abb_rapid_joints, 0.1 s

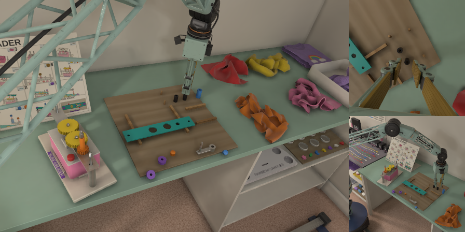R joints 4 65 59 0 56 -104, 1051 -66 79, 0 0 -100, 98 18 0, 34. Torso joints 166. Base. Camera 78 -310 780, 72 20 -66, 39 -91 14
MoveAbsJ [3.7,65.3,58.9,0.0,55.9,-104.1], vmax, fine, tool0;
g_MoveTo 33.7;
Set_torso [165.6];
Set_base [0.0,0.0,0.0];

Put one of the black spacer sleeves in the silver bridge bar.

MoveAbsJ [3.7,65.3,59.1,0.0,55.5,-104.1], vmax, fine, tool0;
Set_base [0.0,0.1,0.0];
